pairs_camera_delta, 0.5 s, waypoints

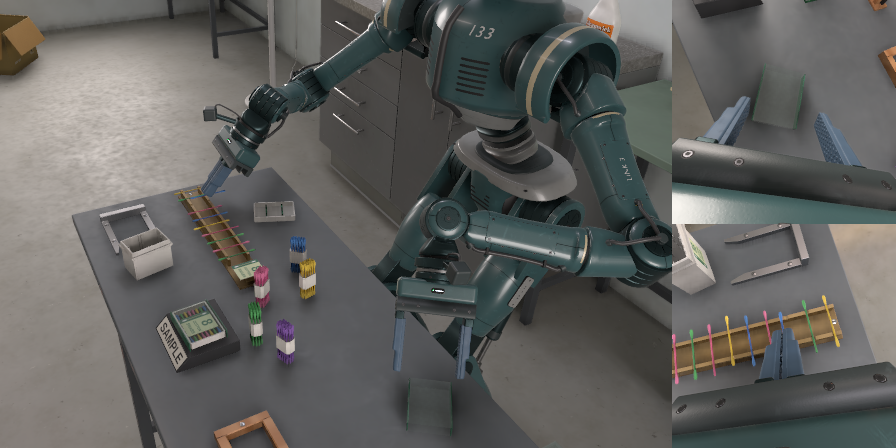R -254 -70 1311, -59 78 21, -45 -54 71, 0. L 131 201 928, -12 99 -10, -99 -11 7, 78. Base. Camera 734, 3 -83 -56

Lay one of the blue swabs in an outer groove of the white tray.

R: position x=+82 y=+0 z=+1 rotation rx=+13.1 ry=+8.8 rz=+10.7 | L: position x=+0 y=+1 z=+0 | base forward=+0 left=+0 turn_left=+0.0
